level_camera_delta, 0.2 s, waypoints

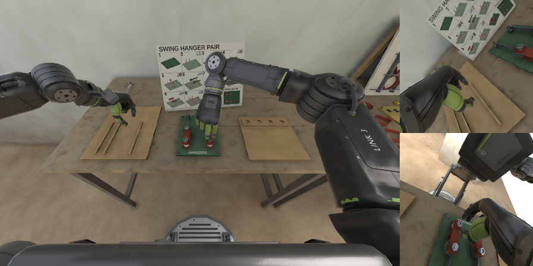R 43 377 322, -2 100 -4, -22 -4 -97, 23, tips 14 28 124, 23 65 125, 6 65 125, -10 41 65, -21 39 59. L -266 350 366, 0 100 0, -26 0 -97, 22, tips 15 -21 124, 15 -72 125, 7 -44 74, -10 -40 66, -21 -39 59. Base. Head 0 50. Camera 462, 0 77 64, 100 0 0

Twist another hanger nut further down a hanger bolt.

R499501497501468499500t500500500i500499500m500500500r500500500l500500499 L500500500500500500499t500500500i500500500m500500500r500500500l500500500 B500500500
